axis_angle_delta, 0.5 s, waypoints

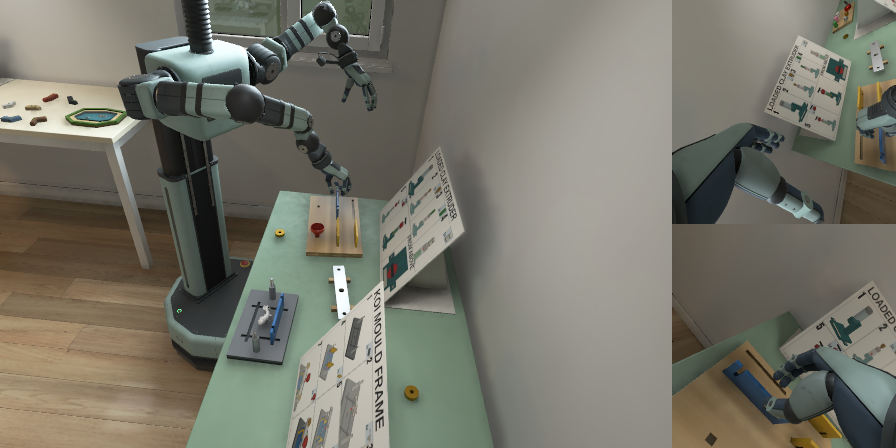R 440 162 86, 0 1 -100, 81 58 1, 22, tips 12 22 104, 20 57 106, 6 57 105, -9 34 56. L 400 299 330, 0 0 -100, -100 0 0, 81, tips 13 10 103, 18 -89 104, 3 -89 105, -11 -90 102. Base. Camera 1057 -772 792, -44 67 -60, 81 58 6

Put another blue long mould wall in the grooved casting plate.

right position: 0.0 0.0 -3.0; rotation: 0.24 -0.84 0.49 0.1; gripper: 2.2; thumb: 0.0 0.0 0.0; index: 0.0 0.0 0.0; middle: 0.0 0.0 0.0; ring: 0.0 0.0 0.0
left position: 0.0 0.0 0.0; rotation: 0.75 -0.66 -0.01 0.1
base: 0.0 0.0 0.0
